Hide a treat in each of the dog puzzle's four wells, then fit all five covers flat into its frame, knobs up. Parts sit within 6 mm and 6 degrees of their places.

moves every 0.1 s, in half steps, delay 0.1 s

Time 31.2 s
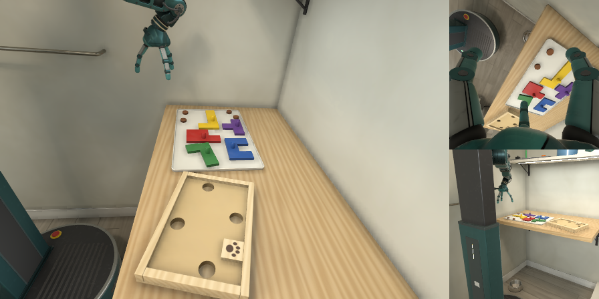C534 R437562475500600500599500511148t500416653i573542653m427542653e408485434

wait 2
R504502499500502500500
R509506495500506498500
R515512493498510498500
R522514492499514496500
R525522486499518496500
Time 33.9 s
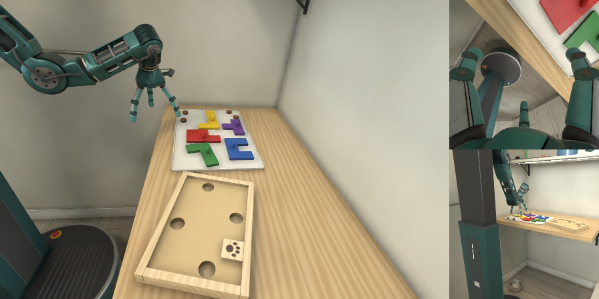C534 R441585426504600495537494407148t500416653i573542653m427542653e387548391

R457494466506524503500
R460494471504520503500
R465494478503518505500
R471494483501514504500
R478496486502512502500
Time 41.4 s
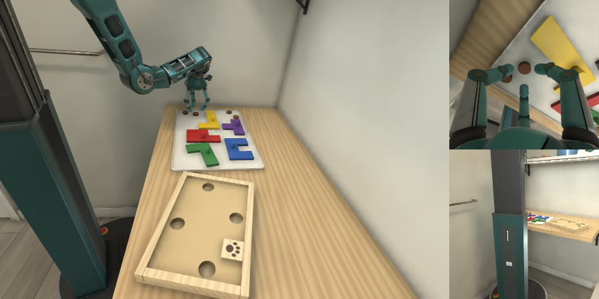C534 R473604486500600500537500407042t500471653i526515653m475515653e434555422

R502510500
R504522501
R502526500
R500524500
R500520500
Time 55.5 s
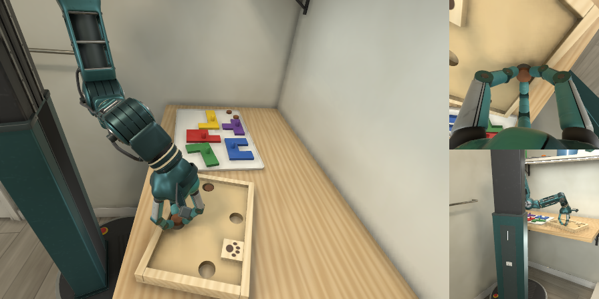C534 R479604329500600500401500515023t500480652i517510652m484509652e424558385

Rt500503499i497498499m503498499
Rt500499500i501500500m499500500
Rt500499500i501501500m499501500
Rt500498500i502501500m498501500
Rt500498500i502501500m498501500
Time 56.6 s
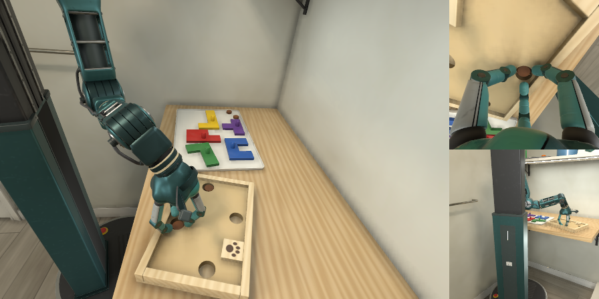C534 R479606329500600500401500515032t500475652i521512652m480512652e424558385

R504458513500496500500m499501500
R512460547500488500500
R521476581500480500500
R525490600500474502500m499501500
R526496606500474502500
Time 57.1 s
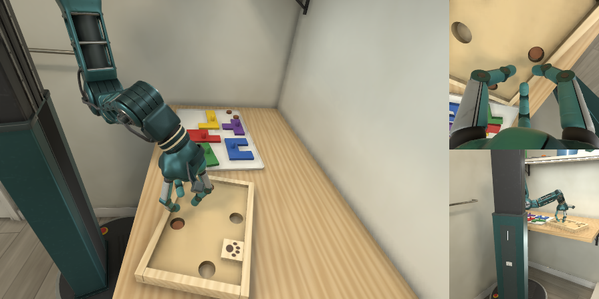C534 R483598341501600500400501504033t500475652i521512652m479512652e423559388

R528500606502474500500
R529500604502472498500
R529500604502472498500
R529500604502474500500t500499500i501501500m499500500
R528500606502474500500
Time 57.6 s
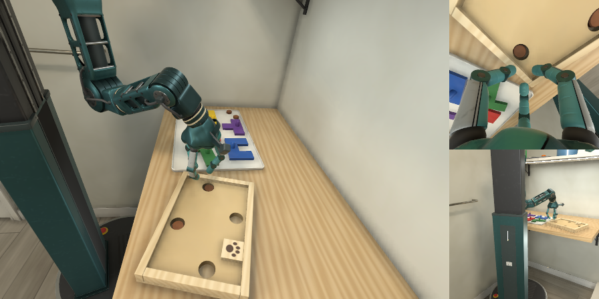C534 R490598369500600499402500479033t500475652i521512652m478513652e419560397

R528500606502472498500
R528500606502472498500
R529500604502474500500t500499500m499500500
R529500604502474500500
R529500604502474498500
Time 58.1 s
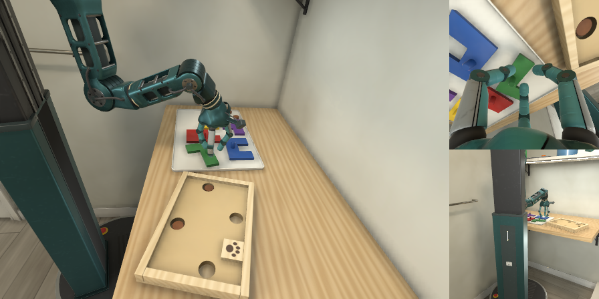C534 R497598397499600499410499456036t500474652i523513652m478513652e419560399

R529500604502474498500
R530500607500472498500i501501500m499500500
R530500607502472500500
R528500606502474500500
R529498604502474500500
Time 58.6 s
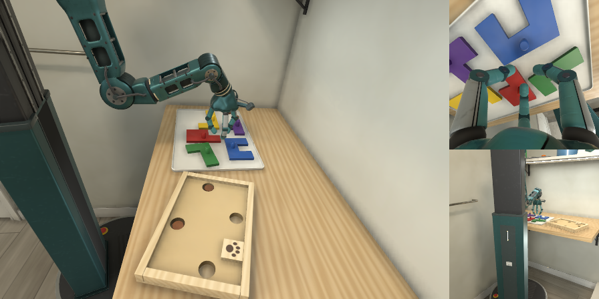C534 R504598425500600499424499435037t500473652i523513652m477513652e427559402

R529498604502474498500
R531498605502472498500
R529500604502472500500
R529500604502474500500
R529500604502474498500
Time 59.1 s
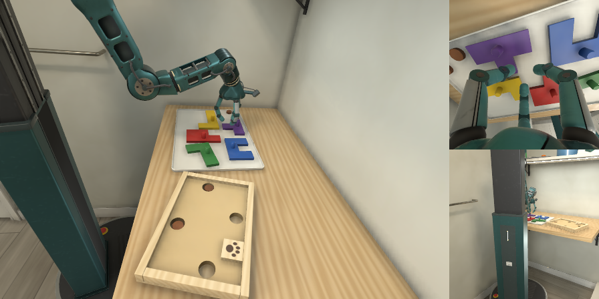C534 R512598452499600499442499419038t500473652i524514652m477514652e441555412

R529498604500474498500
R529498604500474500500
R527504602502474500500
R524512594502476498500
R517522564502484498500
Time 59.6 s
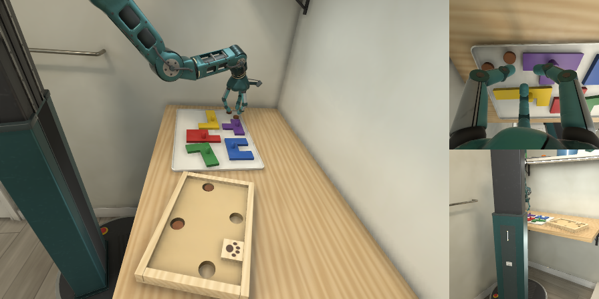C534 R519599480500600499463499407038t500473652i524514652m477514652e456544427

R510530534502490498500
R505524509
R500508500
hold
hold
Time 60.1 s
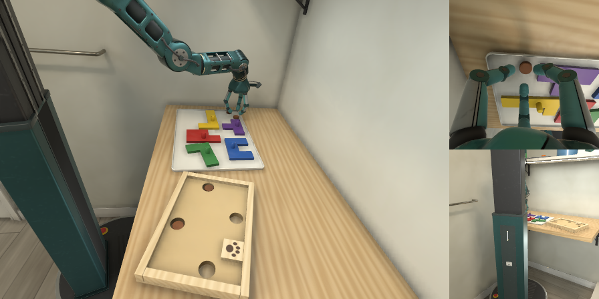C534 R521604487500600500469500405038t500473652i524514652m477514652e461538433

R504512501
R504522503
R502524500
R502522500
R500520498
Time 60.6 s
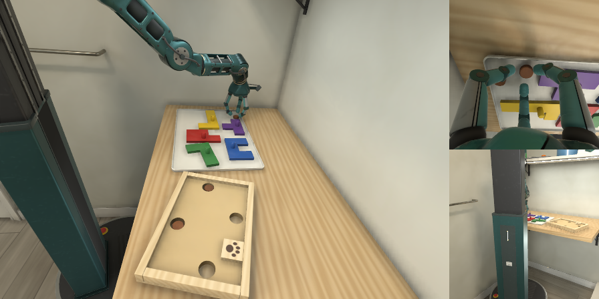C534 R521608487500600500469500405038t500473652i524514652m477514652e462537434

R500514500t500503500i498499500m502499500
R500510500t500508500i493496500m507496500
Rt500502500i498499500m502499500
Rt500505498i493496497m507496497
Rt500509497i488493495m512493495
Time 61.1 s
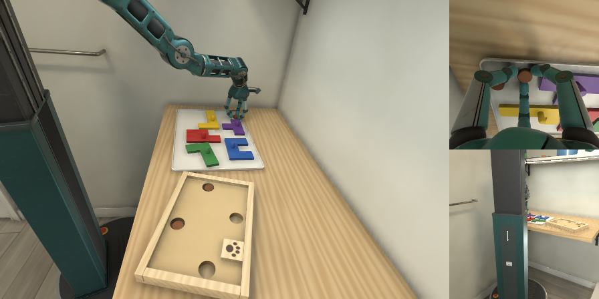C534 R521610487500600500469500405029t500478652i520511652m480511652e463536434

Rt500512495i486492493m514492493
R500498500t500510496
R500488500i488493494m512493494
R500474498
R498460489
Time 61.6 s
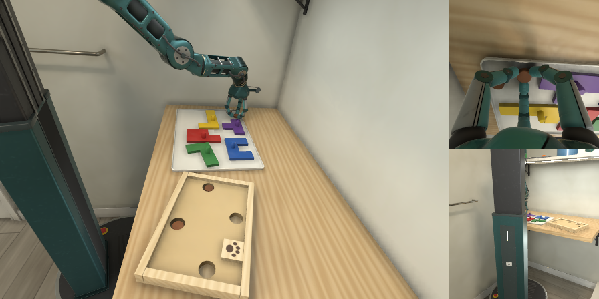C534 R521609487500600500469500405023t500480652i517510651m483510651e462536434

R499452473500502502500
R498454443500504502500
R497462414500506500500
R493478397500508500500
R494490391500508502500
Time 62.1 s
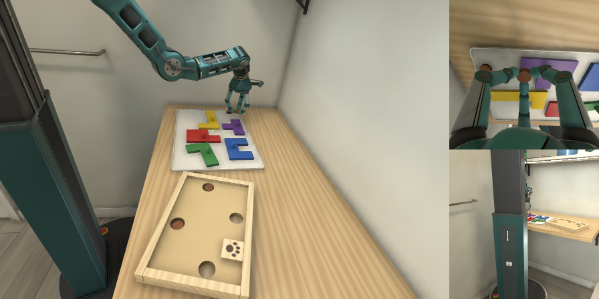C534 R521598473501600501466501406023t500480652i517510651m483510651e457543426

R494498391498506502500
R494500391498506502500
R494502391498506500500
R494502391500508500500
R494502391500508502500
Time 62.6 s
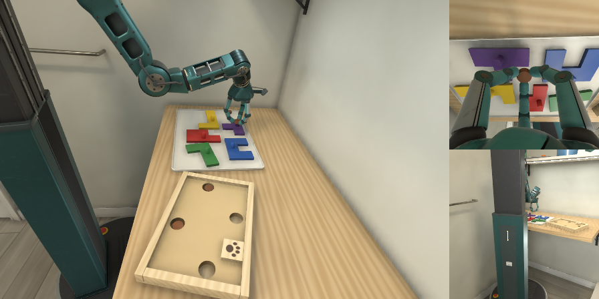C534 R519597445501600500460501408023t500480652i517510651m483510651e450551412

R494500393500508502500
R496500394498506500500
R496502394498506500500
R496500392498508502500
R494500391498508502500
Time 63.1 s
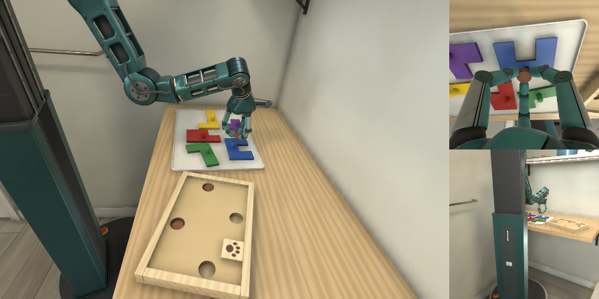C534 R518597416501600501454501411023t500480652i517510651m483510651e445554401

R494500391500506500500
R494500393500506500500
R494500393498508502500
R496500394498508502500
R496500394498508500500
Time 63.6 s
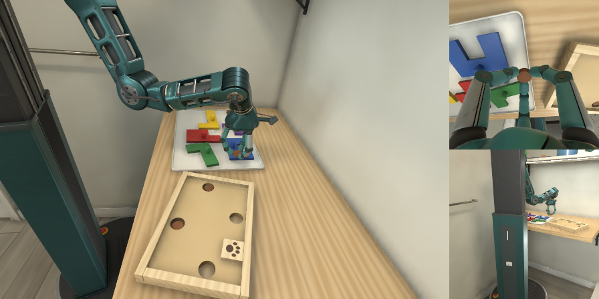C534 R516597388500600500448500415023t500480652i517510651m483510651e445554392

R496500392500508500500
R494500393500506500500
R494500391498506500500
R494500391498508500500
R496500394498508502500
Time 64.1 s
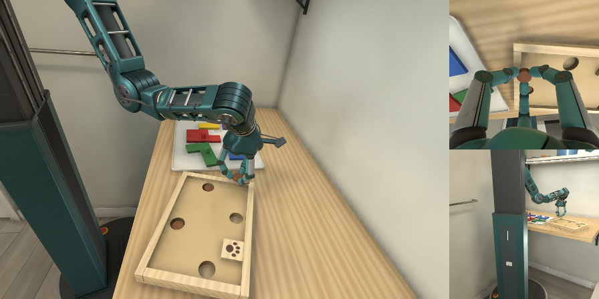C534 R515598359501600501442501418023t500480652i517510651m483510651e449550380

R495502398498506502500
R496506406500506500500
R495518432
R498528463498502500500
R498522487
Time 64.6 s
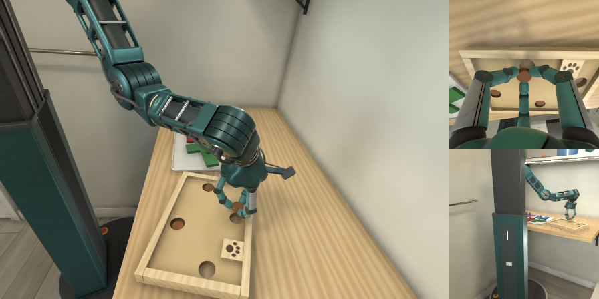C534 R514600336500600501438501421023t500480652i517510651m483510651e453542366

hold
hold
hold
R502508500
R504516501
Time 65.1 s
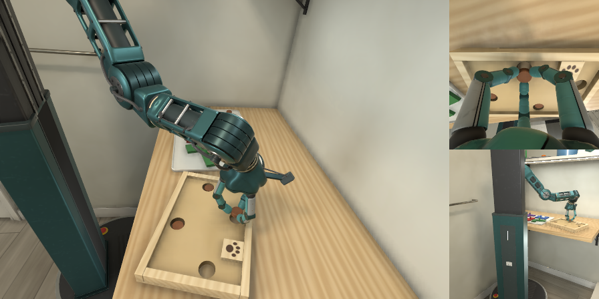C534 R514602335500600500438500421023t500480652i517510651m483510651e454541365

R504518501
R502514500t500507497i491495496m509495496
R500508500t500502499i497498499m503498499
Rt500499500i501500500m499500500
Rt500499500m499501500
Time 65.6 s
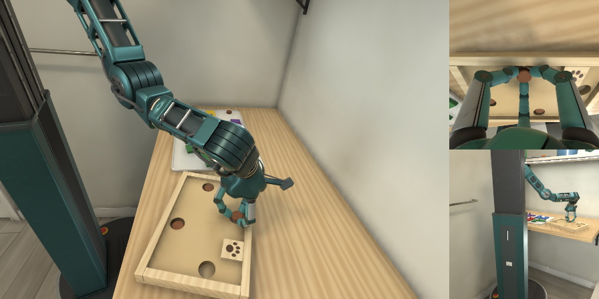C534 R515606335500600500438500421024t500480652i518510652m483510651e454541365

Rt500498500i501501500m498501500
Ri501501500
hold
Rt500499500
R500496500t500498500i501501500m499501500
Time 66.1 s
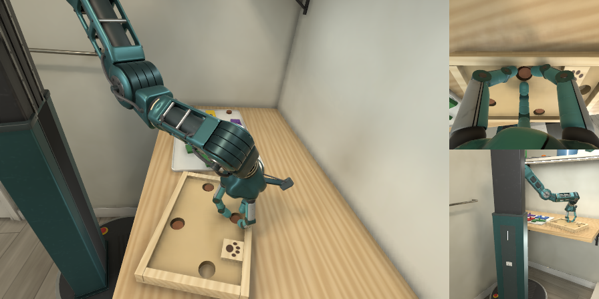C534 R515606335500600500438500421029t500477652i520511652m481511652e454541365

R499476504m498501501
R500458514i502501501
R500460549t500499501
R500476583m499501500
R498490605
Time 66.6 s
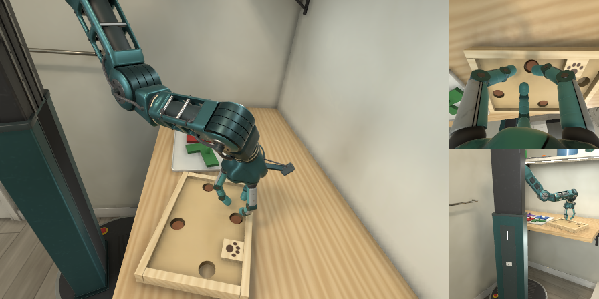C534 R515599342500600500438500421033t500475652i521512652m479512652e453543368

R499498611
R499500611
R499500609t500501500m501500500
R500500608
R498502607i499499500m501499500
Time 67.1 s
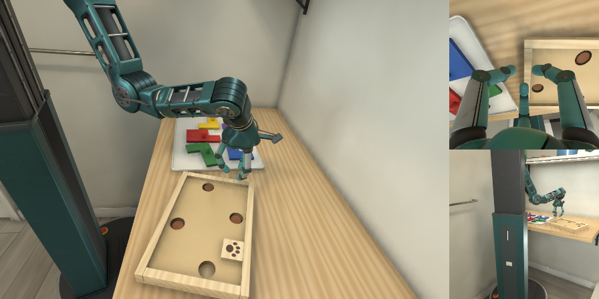C534 R514598371500600499438500421033t500475653i522512653m478512652e446552384

R499500609t500501500
R499500611t500501500i498499500m501499500
R499500609t500504498i496498498m504498498
R497500609t500502500i498499500m501499500
R500500608t500503499i497498499m502499499
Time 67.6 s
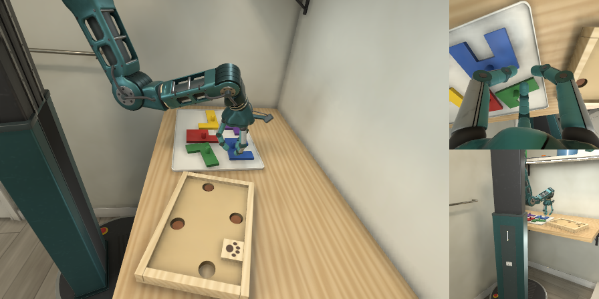C534 R514598400500600499438499421027t500478652i519511652m481511651e440556395

R500500608t500505499i494496498m505497498
R499500609t500499500i500500501m499500500
R499500609t500502499i497498499m503498499
R499500609t500499501i502501501m498501502
R499500609t500501500i499499500m500500501
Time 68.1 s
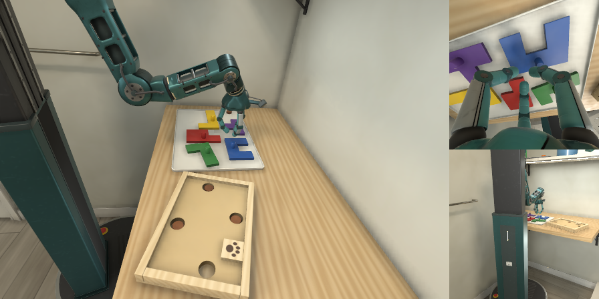C534 R514598429500600499438499421022t500480651i516509651m483510651e439556404

R497500609t500504499i495497498m504498499
R499498609t500500501i500500501m500500501
R499498609t500503499i496498498m505497498
R499498609t500498501i504502501m498501501
R499500609i503502501
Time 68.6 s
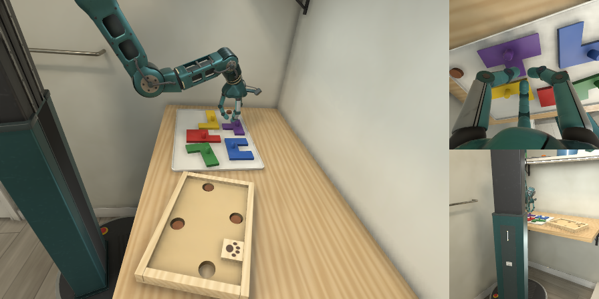C534 R514598458500600499438499421017t500483652i513508651m485509651e444553414

R499500609
R499500609
R500500608
R500502606
R499508597
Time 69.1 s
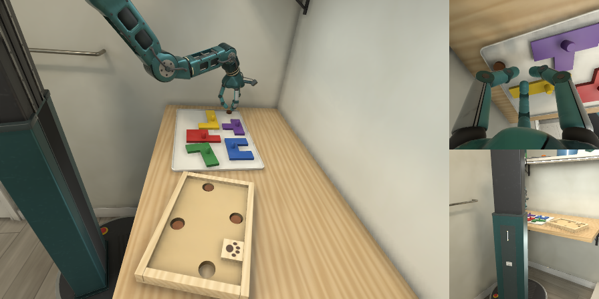C534 R513598486500600499438499421022t500481652i517510652m483510652e451546430

R499520567
R498530536
R500522512
hold
hold
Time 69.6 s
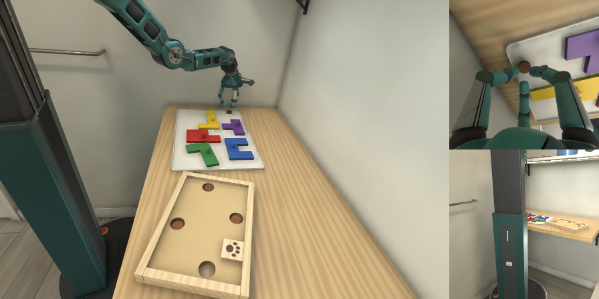C534 R513603499500600499438499421022t500481652i517510652m483510652e455538440

hold
R502510498
R502520498
R502522498
R502520500
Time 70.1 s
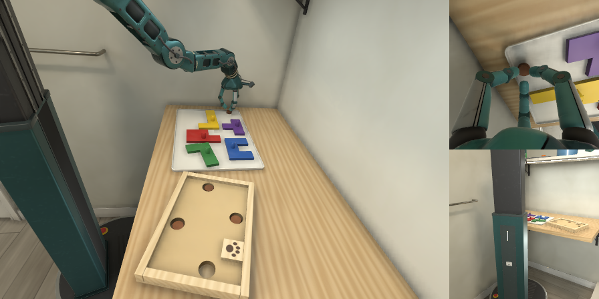C534 R513606499500600500438500421022t500481652i517510652m483510652e455538440

R500516500
R500512498
R501506494
R502502488
R503500484
